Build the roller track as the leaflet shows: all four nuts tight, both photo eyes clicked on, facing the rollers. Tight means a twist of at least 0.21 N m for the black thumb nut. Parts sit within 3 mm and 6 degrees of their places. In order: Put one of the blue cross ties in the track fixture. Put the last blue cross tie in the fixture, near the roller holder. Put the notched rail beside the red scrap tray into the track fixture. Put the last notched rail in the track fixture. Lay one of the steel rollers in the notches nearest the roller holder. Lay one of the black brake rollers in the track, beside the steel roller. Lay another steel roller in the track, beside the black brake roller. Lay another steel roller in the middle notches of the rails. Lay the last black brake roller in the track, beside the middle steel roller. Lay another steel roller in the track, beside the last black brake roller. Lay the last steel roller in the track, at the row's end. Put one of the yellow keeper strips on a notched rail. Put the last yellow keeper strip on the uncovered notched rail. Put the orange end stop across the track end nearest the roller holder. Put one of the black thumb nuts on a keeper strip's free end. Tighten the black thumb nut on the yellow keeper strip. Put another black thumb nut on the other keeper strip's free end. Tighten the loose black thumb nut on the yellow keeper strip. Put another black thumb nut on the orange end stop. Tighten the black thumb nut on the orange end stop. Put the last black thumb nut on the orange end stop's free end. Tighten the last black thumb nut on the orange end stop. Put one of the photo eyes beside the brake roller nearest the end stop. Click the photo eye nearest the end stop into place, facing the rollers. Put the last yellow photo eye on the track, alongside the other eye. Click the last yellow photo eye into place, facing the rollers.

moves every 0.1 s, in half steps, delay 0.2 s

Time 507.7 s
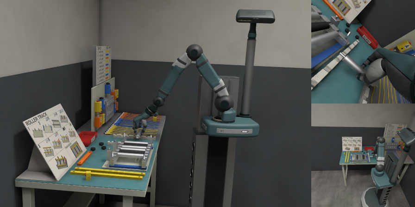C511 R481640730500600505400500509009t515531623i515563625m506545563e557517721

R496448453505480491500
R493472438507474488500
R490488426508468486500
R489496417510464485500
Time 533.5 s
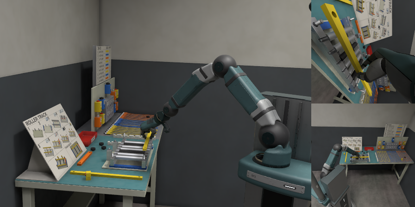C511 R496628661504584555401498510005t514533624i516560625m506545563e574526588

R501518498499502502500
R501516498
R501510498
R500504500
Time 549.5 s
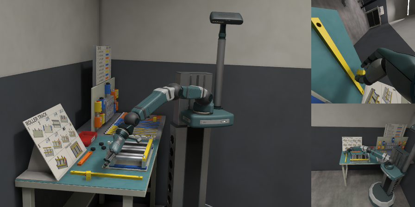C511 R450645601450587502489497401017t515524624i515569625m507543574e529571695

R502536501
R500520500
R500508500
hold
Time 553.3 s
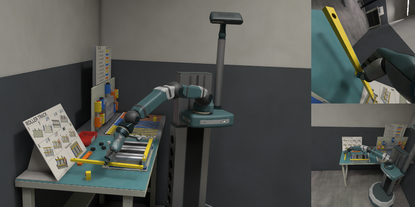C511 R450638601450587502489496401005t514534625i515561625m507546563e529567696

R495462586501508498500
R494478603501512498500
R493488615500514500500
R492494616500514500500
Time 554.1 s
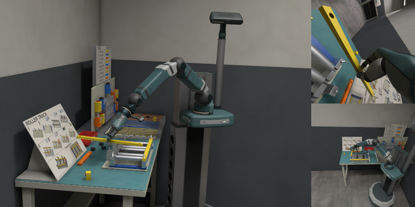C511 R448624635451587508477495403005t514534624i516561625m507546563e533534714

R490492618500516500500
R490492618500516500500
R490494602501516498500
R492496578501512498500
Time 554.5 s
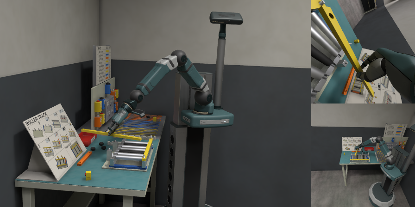C511 R447622659452587513466495406005t514534624i516561625m507546563e535525725

R492498548
R495498522
hold
R499498502500500500500
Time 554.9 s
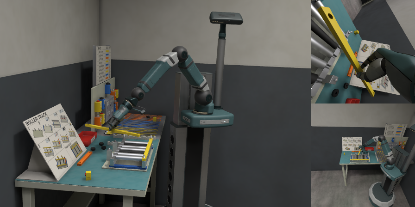C511 R446622675453587517458495409005t514534624i516561625m507546563e537520732

R499498502
hold
hold
hold
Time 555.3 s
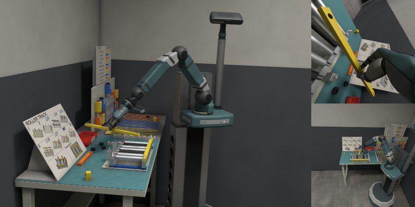C511 R445622676453587517458496409005t514534624i516561625m507546563e537520732

B502500501
B508500503
B517500507
B527500511
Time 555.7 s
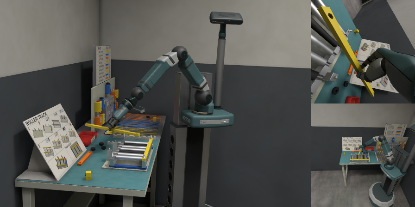C511 R445622676453587517458496409005t514534624i516561625m507546563e537520732

B536500515
B544501518
B551501522
B558501524
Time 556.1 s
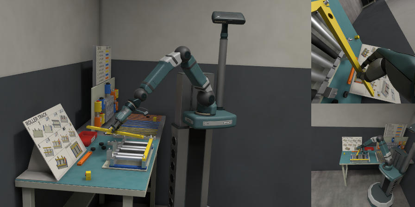C511 R452622663453587516461496408005t514534624i516561625m507546563e541520721

R501500498 B564501526
B568502529
B571502531
B574502531
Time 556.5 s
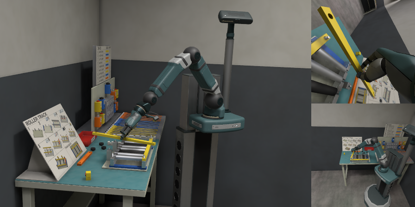C511 R468622633452587513467496406005t514534624i516561625m507546563e553520698

R503498500 B575502531
B575502532
B572502531
B569502530
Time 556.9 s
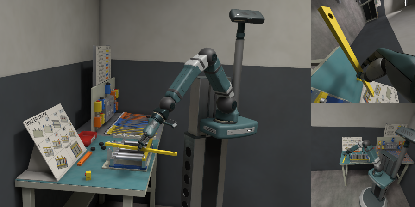C511 R492622596451587508476496403005t514534624i516561625m507546563e571520668

B566502528
B561502525
B555501522
R499498502 B547501519
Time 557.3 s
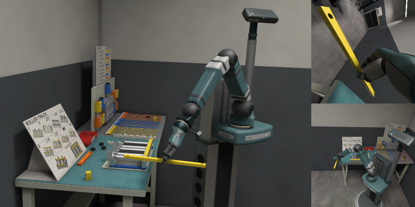C511 R518622563450587504484496401005t514534624i516561625m507546563e590520642

B539501516
R498498503 B531501514
B522501509
B512500504
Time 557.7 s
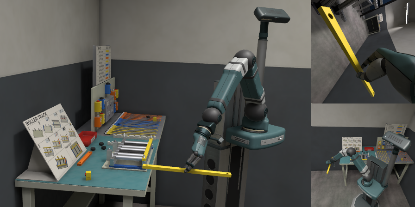C511 R537622541450587501490496401005t514534624i516561625m507546563e605520624

B505500500
B503500495
B507500489
B511500481
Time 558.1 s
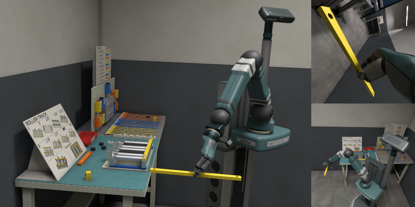C511 R543622535450587501491496400005t514534624i516561625m507546563e610520619

B516500473
R500498500 B519500465
R499498502 B524499457
B527499450
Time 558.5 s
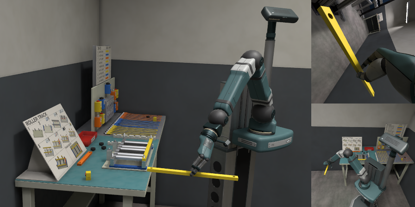C511 R539622536450587503487496401005t514534624i516561625m507546563e610520617

B531499445
R500500500 B534498440
B537498432
B540497427
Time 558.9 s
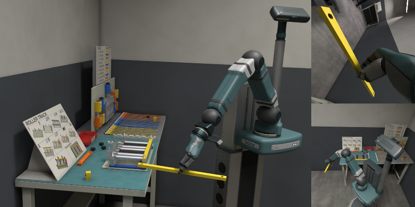C511 R528622541451587509474496404005t514534624i516561625m507546563e609520611

R499498502 B543497423
B545497420
R500498500500500500500 B547496418
B549496413
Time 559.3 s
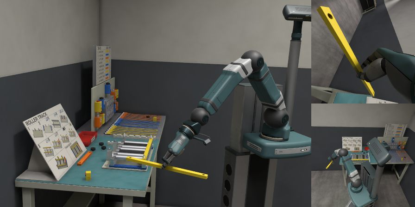C511 R513622551454587519455496411005t514534624i516561625m507546563e606520604

B549496412
B550495411
B552495409
R499500502 B552495410
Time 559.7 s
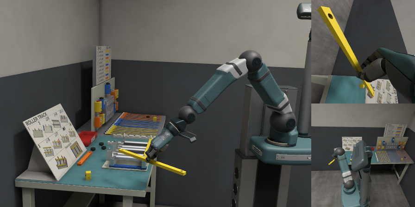C511 R498622566460587529435496424005t514534624i516561625m507546563e601520595

B551495411
B551495411
B551495414
B549496417
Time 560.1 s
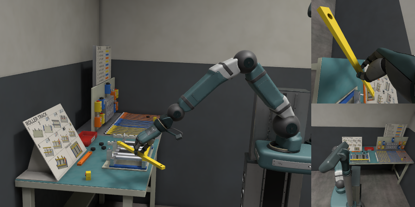C511 R486622587469587539418496443005t514534624i516561625m507546563e593520588

B547496418
B545496421
R500498500 B543496425
B541497430
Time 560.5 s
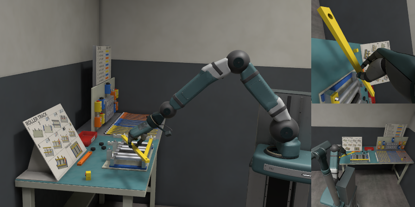C511 R480622607479587545407496465005t514534624i516561625m507546563e585520583

B538497435
B535497440
B532497445
R501500498 B529498452
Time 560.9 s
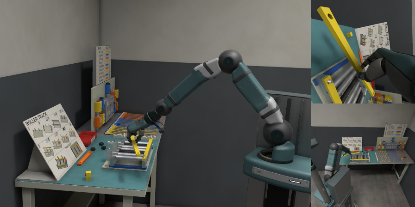C511 R479622626489587549401496485005t514534624i516561625m507546563e576520581

B525498459
B520498465
R500498500 B516498471
B513499479
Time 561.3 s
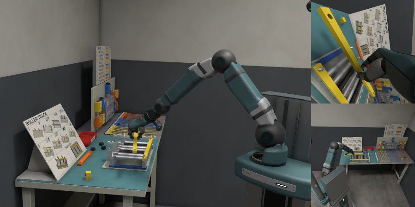C511 R481622638496587550400496499005t514534624i516561625m507546563e570520580

B509499486
R500498497 B504499492
hold
hold
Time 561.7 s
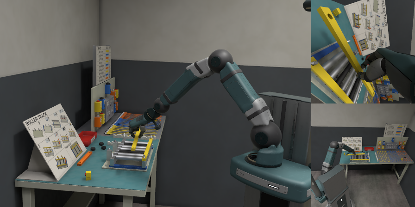C511 R482622644499587550400496506005t514534624i516561625m507546563e567520579

hold
hold
hold
hold
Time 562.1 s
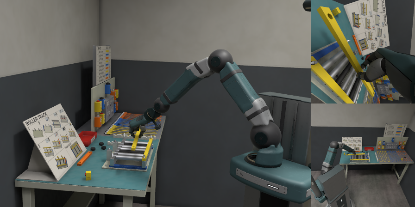C511 R482622644499587550400496506005t514534624i516561625m507546563e567520579

hold
R499498502
R490498510
R477498520
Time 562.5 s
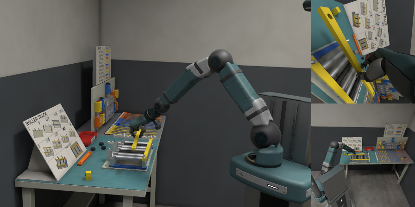C511 R482622645500587550400496507005t514534624i516561625m507546563e567520580

R453500537497502500500
R435500553496504502500
R424500562496504502500
R424500562498504503500
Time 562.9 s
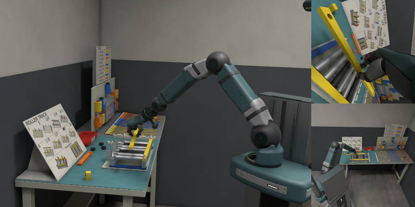C511 R477622649500587549400496507005t514534624i516561625m507546563e564524582

R429504556
R438512548499502502500
R461526530
R484534513t501517495i502484495
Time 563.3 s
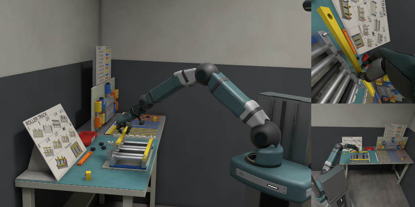C511 R462622661501588547401495510005t514534624i516561625m507546563e555537590

R499522502
hold
hold
hold
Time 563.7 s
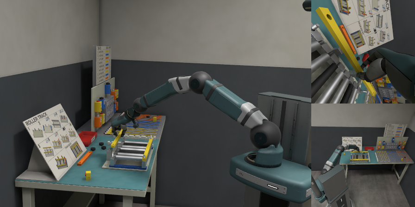C511 R457628665501588547401495511005t514534625i516561626m507545563e550545593

hold
R501502498500502503500
R501506498
R500512500498504503500
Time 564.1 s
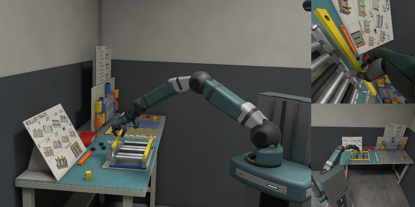C511 R457628665501588547401495511005t513534625i516561626m507545563e550545593

R500514500498504503500
R500514500499504504500
R501508498
R501504498499502502500
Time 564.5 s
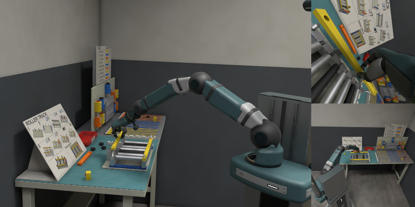C511 R457630665500589546401493513005t513534625i516561626m507545563e550545593

hold
hold
hold
R500502497
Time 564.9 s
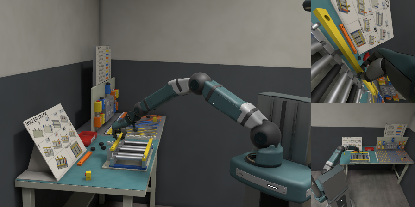C511 R457632665499589545401492514005t513534625i516561626m507545563e550546593

R500504497
R501508498
R500508500
R500506500
R500504500
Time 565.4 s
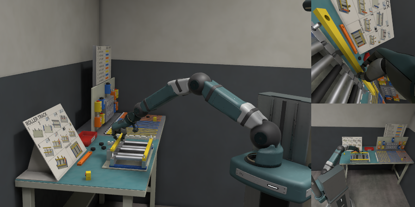C511 R457633664499589545401492514005t513534625i516561626m507545563e550546593

hold
hold
Rt503517494
hold
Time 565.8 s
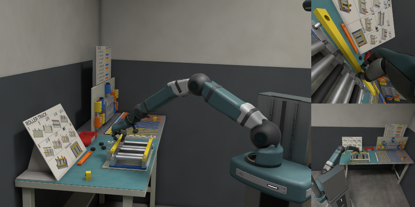C511 R457634665499589545401492514005t513534625i516561626m507545563e549547594

hold
R501502498498500499500
R501504498
R500508500
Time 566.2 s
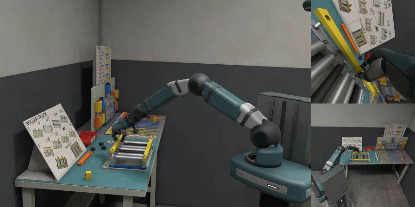C511 R457634665499589545401492514005t513534625i516561626m507545563e549547594

R500508500
R500508500
R500508500
R500506500
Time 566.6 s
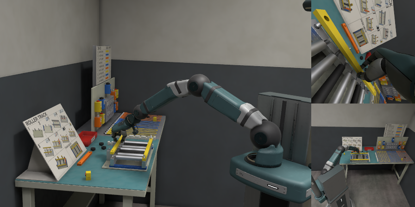C511 R457636665500590545401492515005t513534625i516561626m507545563e549548594

hold
R501500498
hold
hold
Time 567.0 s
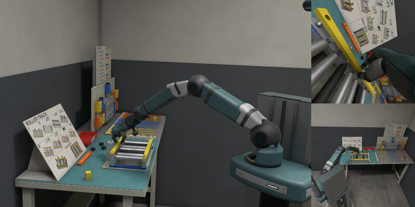C511 R457637665500590545401492515005t513534625i516561626m507545563e549549594

hold
R502512501
R502522501503498500500
R502524501
R500514500
Rt503516495
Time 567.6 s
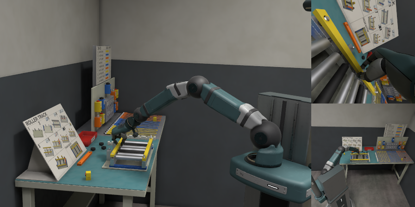C511 R457640665500589545401492514005t513534625i516561626m507545563e548550595

hold
hold
R500504500t504514496i502485495
Rt502506498i501493498
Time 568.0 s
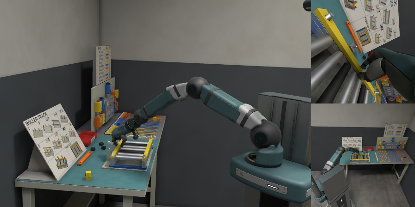C511 R457641665499589546401492513004t513534624i516561626m507545563e548551595

Rt500499500i500501500
Rt500497500i500502500
Rt501495500i500504500
Rt502492500i499505499m500500502
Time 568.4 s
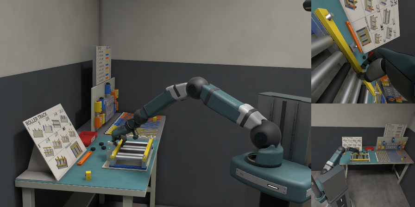C511 R457641665499589546401492513005t512534624i516563626m507545563e548551595

Rt503492500m500499506
Rt504492501i499501500
Rt506494501i500499500m499500506
Rm499500503
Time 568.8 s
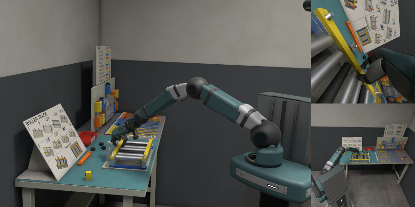C511 R457642665499589546401492513013t512529624i515568625m507545565e548551595

R501502498t506496501
R501496498t506497501m500500502
R501486498t506497501m500500502
R501470498m500500502
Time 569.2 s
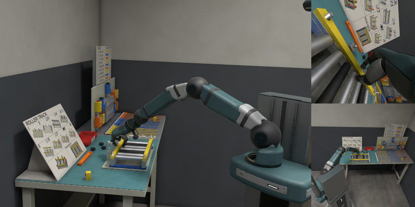C511 R457641665499589546401492513015t513526624i515567625m506544570e548551595

R498450499t502501500m500500502
R500434500t498503500
R500428500t497503499
R500446500t497502500m500499501
